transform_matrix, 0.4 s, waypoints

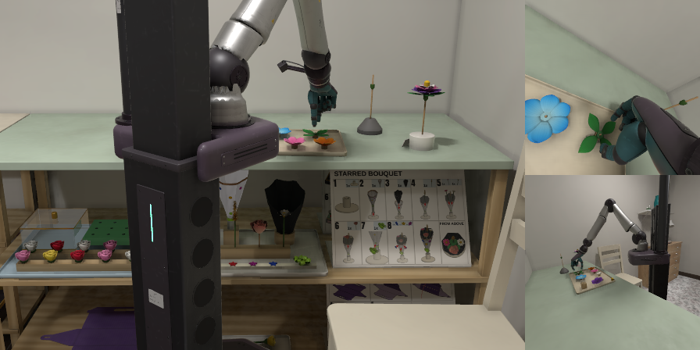R 587 101 842, 0 0 -100, 93 37 0, 29, tips 15 16 124, 15 77 125, 6 43 74, -10 40 66, -22 39 59. Base. Camera -875 -860 1243, 74 59 -31, 63 -78 1
matrix: -0.373 0.928 -0.002 0.587 0.928 0.373 -0.002 0.101 -0.001 -0.002 -1.000 0.842; gripper: 0.029; thumb: 0.015 0.016 0.124; index: 0.015 0.077 0.125; middle: 0.006 0.043 0.074; ring: -0.010 0.040 0.066; little: -0.022 0.039 0.059
base: 0.000 0.000 0.000

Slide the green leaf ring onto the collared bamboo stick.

matrix: -0.394 0.919 -0.003 0.584 0.919 0.394 -0.002 0.102 0.000 -0.003 -1.000 0.834
